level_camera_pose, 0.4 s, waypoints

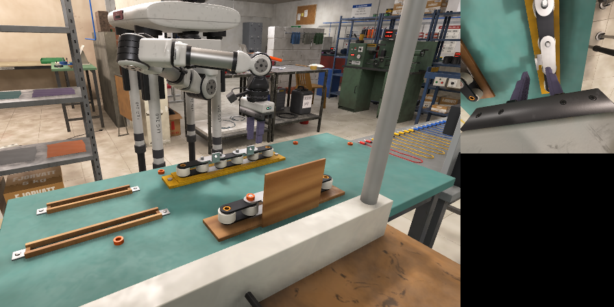R 82 292 847, -1 100 0, -57 -1 82, 33. Base. Camera 399, 1 38 92, 100 -2 0
R521573462499600500443499582033 B500500500

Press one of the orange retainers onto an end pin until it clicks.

R556572482499600500415499553034
